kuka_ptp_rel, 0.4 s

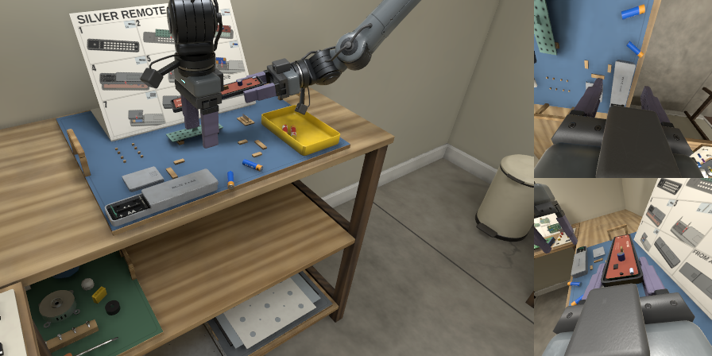R joints 32 53 -100 92 18 34 39, 338 -105 135, 26 95 -18, 96 -26 0, 57. L joints 70 17 -120 124 -70 -36 105, 201 80 145, 0 -1 -100, -100 1 0, 70. Torso joints 728. Base. Camera -412 356 530, 65 -47 -60, -56 -83 4

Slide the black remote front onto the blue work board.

R: GRIP(46.9)
L: PTP_REL {A1 4.68, A2 1.92, A3 6.50, A4 -1.76, A5 1.78, A6 8.54, A7 -11.92}
